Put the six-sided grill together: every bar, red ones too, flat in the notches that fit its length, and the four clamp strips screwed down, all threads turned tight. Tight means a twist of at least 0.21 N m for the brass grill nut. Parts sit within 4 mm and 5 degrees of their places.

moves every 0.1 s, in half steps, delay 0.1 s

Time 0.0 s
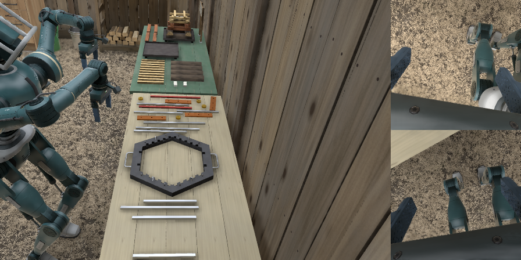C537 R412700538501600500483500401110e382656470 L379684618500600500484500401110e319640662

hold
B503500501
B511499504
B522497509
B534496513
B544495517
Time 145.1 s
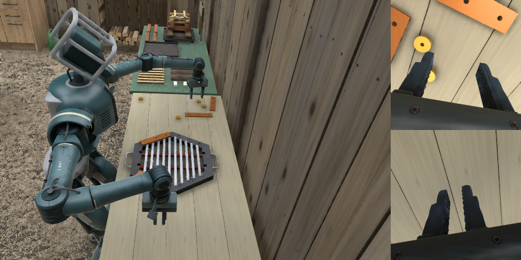C537 R485731421500600500400500494018e415680394 L516745660500600500403500474056e442686648

B498506496
B497511493
B496516489
B495520486
B494523484
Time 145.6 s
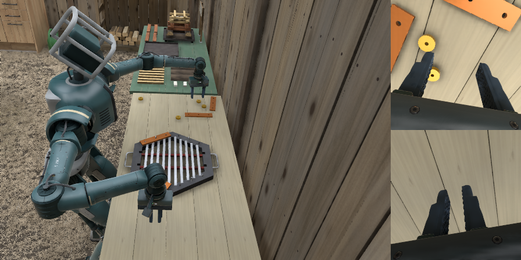C537 R480731424500600500400500497018e410680398 L518744662500600500403500477056e444686651

B494526482
B493529480
B492532478
B492534476
B492536475
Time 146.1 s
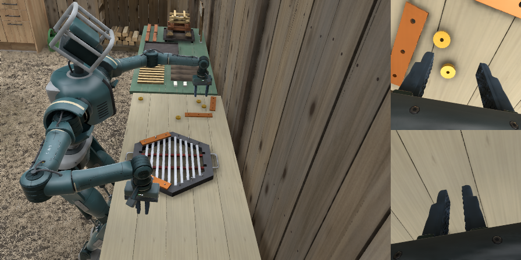C537 R468731433500600500400500504018e397680412 L524744667500600500401500484056e448686661

B492537474
B491537474
B491537474
B491537475
B492536475
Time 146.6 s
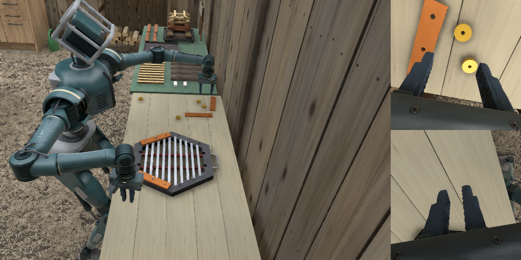C537 R452731446500600500401500514018e380680431 L532744673500600500400500494056e456686675

B492534476
L500500500 B493531478
B493529480
B494526482
B494522484
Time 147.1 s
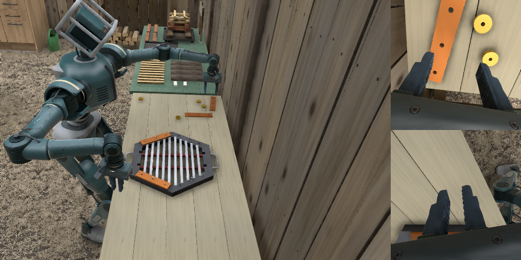C537 R441731458500600500403500523018e367680451 L539745678500600500400500503056e464686686

B495518487
B496514490
B498510493
B499506496
hold
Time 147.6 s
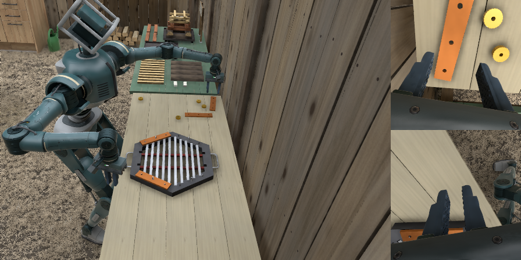C537 R435731464500600500404500527018e360680461 L542745680500600500400500507056e468686692

hold
L506524497500502500494
L510550496
L508564497502502500500
L506564499502502500500
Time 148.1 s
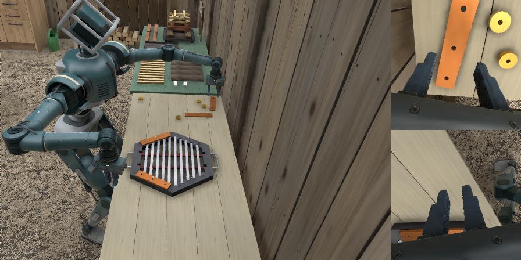C537 R435731464500600500404500527018e360680461 L544752680499600500400499508050e470688690

L504554499
L502540500
L500528498
L500518500
L500508500
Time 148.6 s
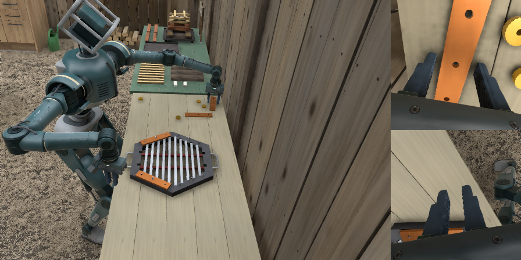C537 R435731464500600500404500527018e360680461 L544764679499600501400499509050e471694687

hold
hold
hold
L500500500500500500460
L500500500500500500460
L500500500500500500460
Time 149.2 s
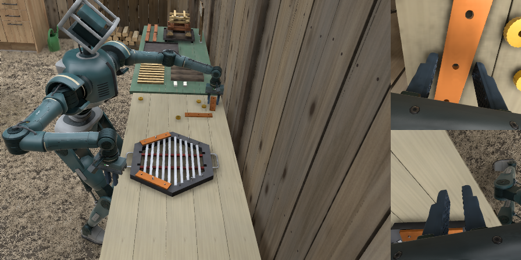C537 R435731464500600500404500527018e360680461 L544764680500600501400499509041e471695687

L500500500500500500463
L500496500
L500476500
L500448500
L500420498
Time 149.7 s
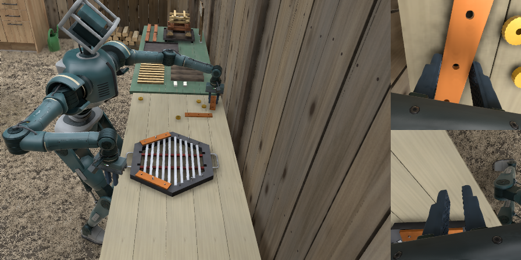C537 R435731464500600500404500527018e360680461 L544761679499600501400499509036e471694687

L497402494500498500500e498456514
L490402475500492500500e496458515
L482414454500486500500e494468513
L476440429500478500500e497480507
L469464414500472500500e500486502
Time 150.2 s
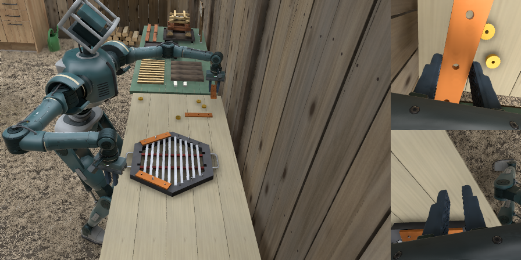C537 R435731464500600500404500527018e360680461 L542738672500600501400500500036e469684691

L466482406500470500500
L465490403498468500500
L465496401498468502500
L467498402498468502500
L467498402498468500500
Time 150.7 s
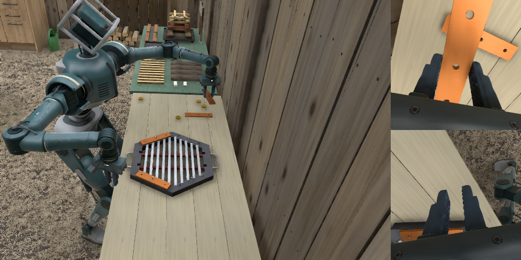C537 R435731464500600500404500527018e360681461 L533734646500600501404500471036e471683689

L465498403500468500500e520498464
L465498403500468500500e520498460
L467498402500468500500e520502454
L467498402498468500500e521502448
L465500404500468500500e521500444
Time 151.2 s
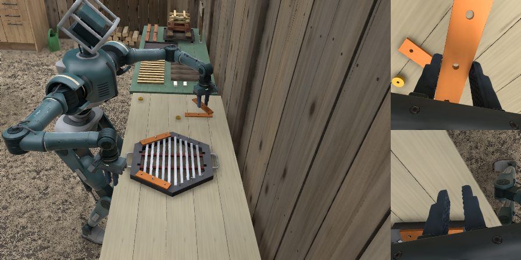C537 R435731464500600500404500527018e360680461 L524734619500600501417501444036e476684679

L465498404500468500500e518498442
L465496403500468500500e516500438
L467496402498468500500e516500428
L467496404498468500500e512502427
L468498410500470500500e508500428
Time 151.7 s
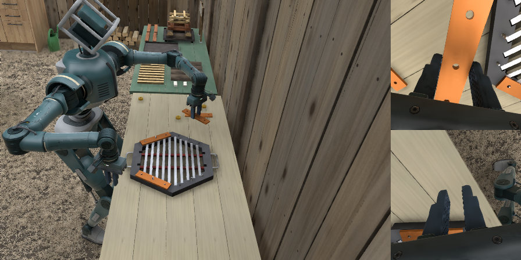C537 R435731464500600500404500527018e360681461 L514734592500600501438500421036e481684661

L472498420500474500500e503500435
L477498435500478500500e501498445
L482498452498484500500e499498462
L492498475
L499496492500498498500
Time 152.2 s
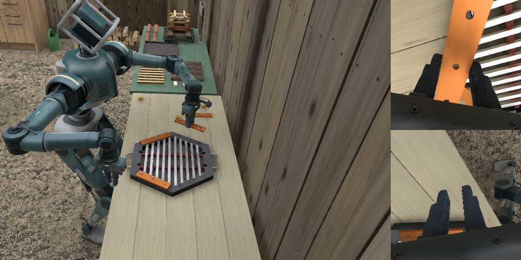C537 R435731464500600500404500527018e360680461 L508734573500600500456500410036e482684645

hold
hold
L500520502
L500544502
L498560502
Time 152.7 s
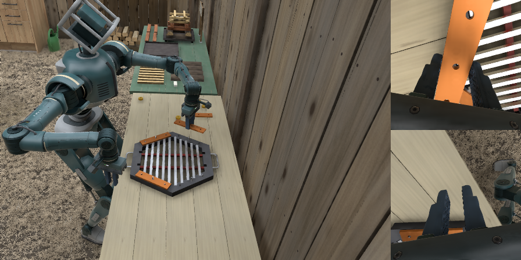C537 R435731464500600500404500527018e360680461 L508738573501600501456501410036e482685644

L498560502
L500550500
L500536500
L500522500
L500514500
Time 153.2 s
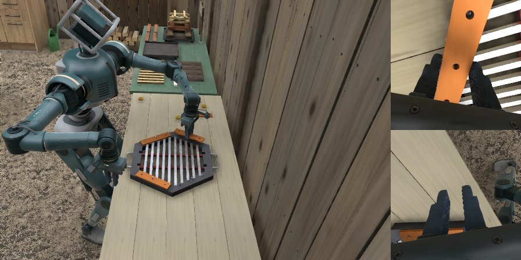C537 R435731464500600500404500527018e360680461 L508752574500600501456501410036e482693644

L500506498
hold
hold
hold
L500508502
L500520500
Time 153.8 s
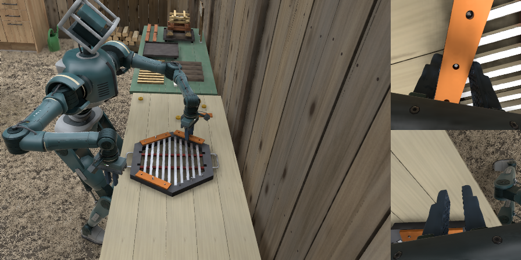C537 R435731464500600500404500527018e360680461 L508753573501600501456501410036e481694644

L500522500500500502500
L500514500500500502510e500500498
L500506500500500500509
hold
hold
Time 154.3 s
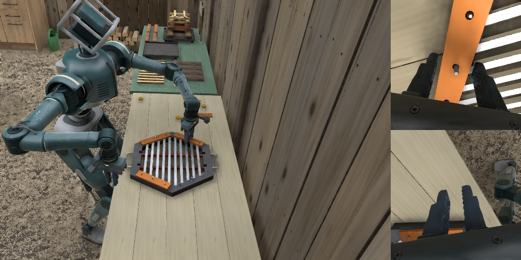C537 R435731464500600500404500527018e360680461 L508758574500600501456501410045e481695643

L498496500
L498474502
L501450506
L504430524
L508422545
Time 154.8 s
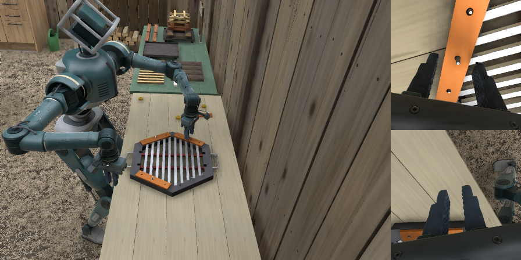C537 R435731464500600500404500527018e360680461 L508750575500600501456501410045e482693644

L514436573500498500500
L518458592500494500511e494476586
L520480602500490500500e489484589
L518494603500490502500
L520502604500488502500
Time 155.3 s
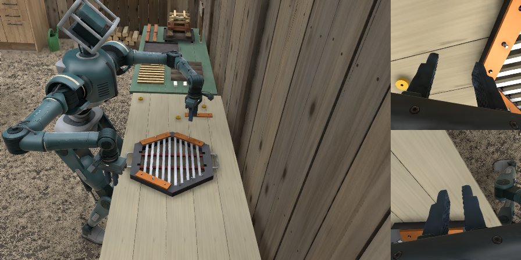C537 R435731464500600500404500527018e360680461 L512738597500600500461500408045e481686663

L520504604500488500500
L520506604500488500500
L520508602500488500500
L520508604500488500500e466492565
L520508604500488500500
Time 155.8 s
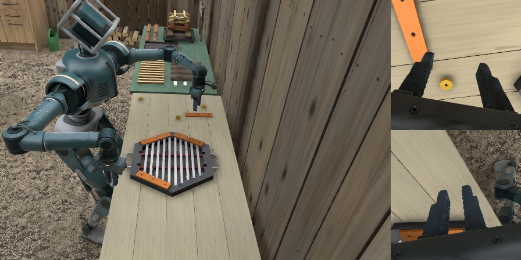C537 R435731464500600500404500527018e360680461 L518739626500600500471500404056e473687685

L520508602500488500500
L520510602500488500500
L520512604500488500500
L520512602502488500500
L519512596502490500500
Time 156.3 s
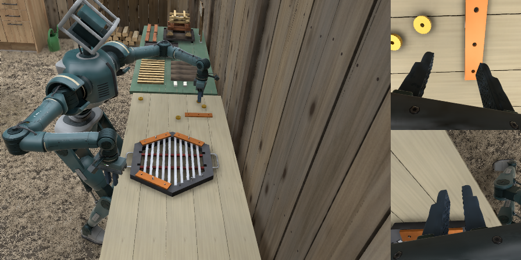C537 R435731464500600500404500527018e360681461 L523742655500600499482499402056e463686699

L517512588500490500500
L514510569500492500500
L510508549500494500500e490494510
L505504528
hold
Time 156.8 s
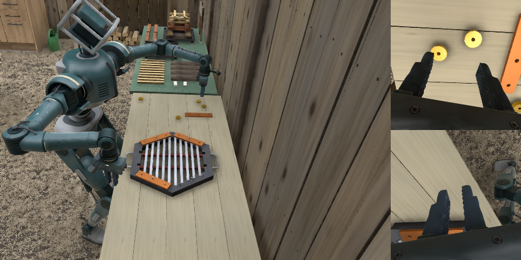C537 R435731464500600500404500527018e360681461 L526744675500600499490499401056e458686705

L500500500
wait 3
B500499500
B502496502
B504491504
B506485506
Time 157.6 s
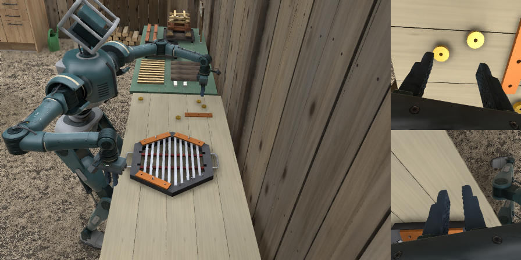C537 R435731464500600500404500526018e360681461 L526744675500600500490500401056e457686705

B508480508
B509475510
B511472512
B512469513
B513467514
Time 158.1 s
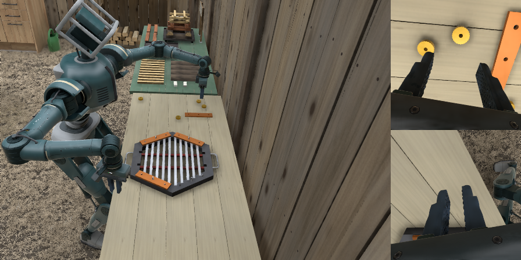C537 R441731453500600500403500523018e366681448 L525744667500600500493500400056e455686695

B514465515
B515464515
B514464515
B514465515
B513467515
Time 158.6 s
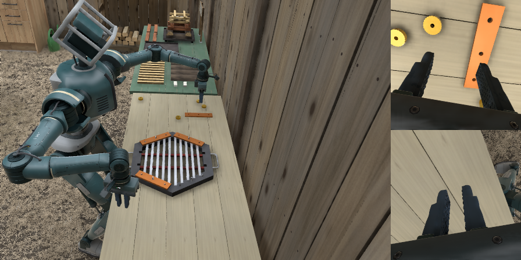C537 R452731436500600500402500518018e377681427 L523745655500600500499500400056e452686678

B513469514
B511471512
B510474510
B508478509
B507483508
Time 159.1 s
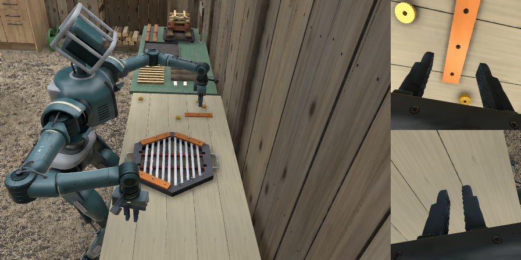C537 R461731422500600500401500513018e388681409 L522744644500600500504500400056e449686664

B505488505
B503493503
hold
hold
hold
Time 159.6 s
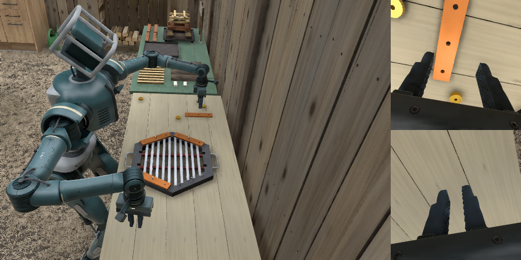C537 R465731418500600500401500511018e392681403 L522744640500600500506500400056e449686659

hold
hold
L499524506500500500494
L498550511
L498564514502498502500
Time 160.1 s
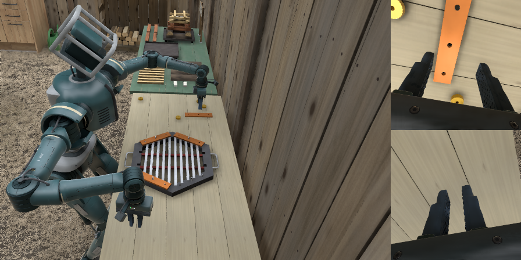C537 R465731418500600500401500511018e392681403 L521748641500600500506500400052e449686659

L498566513
L499556508
L501542504
L500526500
L500518498
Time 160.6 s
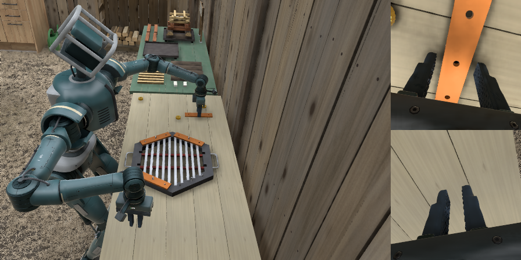C537 R465731418500600500401500511018e392681403 L521763643499600501506501400050e450691658

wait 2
L500500500
hold
L500500500500500500460
L500500500500500500460
L500500500500500500460
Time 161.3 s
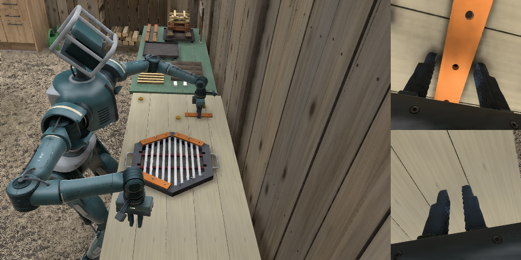C537 R465731418500600500401500511018e392681403 L521764643499600501506501400045e450692658

L500500500500500500460
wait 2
L500496500
L500474500
L500446500
L500414498
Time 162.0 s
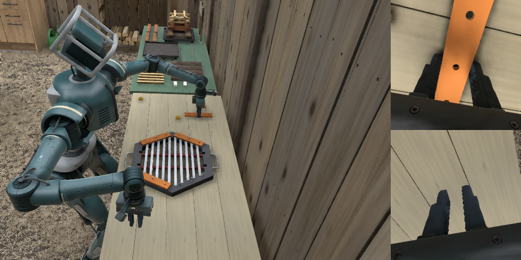C537 R465731418500600500401500511018e392681403 L521763643499600501506501400036e449692658

L499396492
L497400468500498500500e502470502
L496416440500494500500e508470497
L494444416500492500500
L493468400500490500500
